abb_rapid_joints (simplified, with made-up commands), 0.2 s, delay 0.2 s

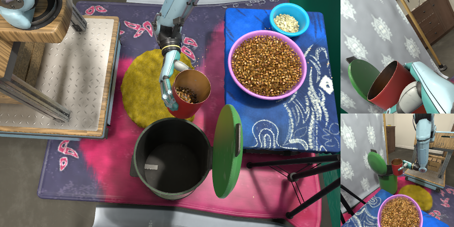R joints -3 71 10 126 87 -95 91, 695 -204 468, 71 -67 -22, -65 -75 14, 96, tips 14 -11 123, 20 108 122, 4 105 126, -13 106 121, -28 106 101. Torso joints 275. Camera 664 -537 1235, -3 33 -94, 100 6 -1
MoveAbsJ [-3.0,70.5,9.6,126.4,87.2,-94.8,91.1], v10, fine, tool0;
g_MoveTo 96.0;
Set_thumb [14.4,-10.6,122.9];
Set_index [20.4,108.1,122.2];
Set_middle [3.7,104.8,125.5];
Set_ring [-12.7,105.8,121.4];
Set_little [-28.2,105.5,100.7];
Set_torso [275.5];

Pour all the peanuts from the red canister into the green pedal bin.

MoveAbsJ [5.0,67.0,6.0,134.0,87.8,-91.4,76.8], v300, fine, tool0;
g_MoveTo 86.6;
Set_thumb [12.5,8.4,125.9];
Set_index [20.4,94.7,126.1];
Set_middle [3.9,90.9,126.4];
Set_ring [-12.4,96.8,123.2];
Set_little [-28.1,105.2,101.2];
